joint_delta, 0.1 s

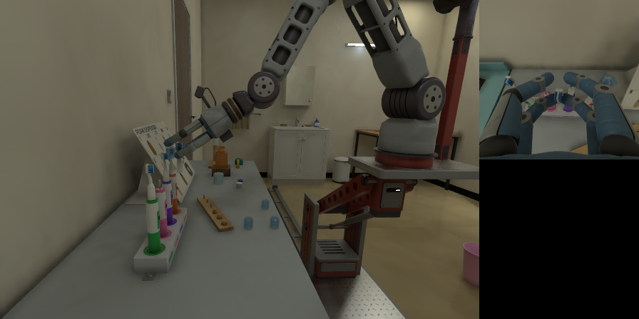R joints 73 37 113 24 -29 77, 397 -696 244, 5 -84 -55, -100 -5 -1, 14, tips 19 -15 146, 18 15 146, -18 9 144, -18 -9 144. Torso joints 494. Camera 1013 -575 347, -98 6 -21, 5 100 2

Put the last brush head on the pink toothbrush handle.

R491521438476545497501t500500500i500500500m500483491r500517491
